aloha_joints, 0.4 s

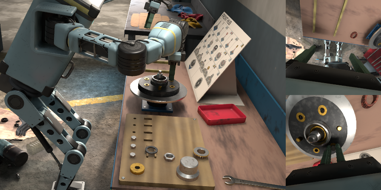R joints 113 38 -79 100 -93 98 64, 520 -184 106, 0 0 -100, 5 100 0, 16. L joints 133 56 -88 110 -57 95 -121, 419 226 210, -24 -27 -93, 5 -96 27, 110. Torso joints 380. Base. Camera 346 -1474 654, 4 89 -45, 100 -1 7
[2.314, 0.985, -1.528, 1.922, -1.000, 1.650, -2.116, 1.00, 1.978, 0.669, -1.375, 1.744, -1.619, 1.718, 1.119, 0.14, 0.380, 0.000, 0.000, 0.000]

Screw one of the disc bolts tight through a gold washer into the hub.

[2.312, 0.985, -1.529, 1.921, -1.001, 1.650, -2.116, 1.00, 1.972, 0.668, -1.368, 1.741, -1.623, 1.719, 1.945, 0.00, 0.381, 0.000, 0.000, 0.000]
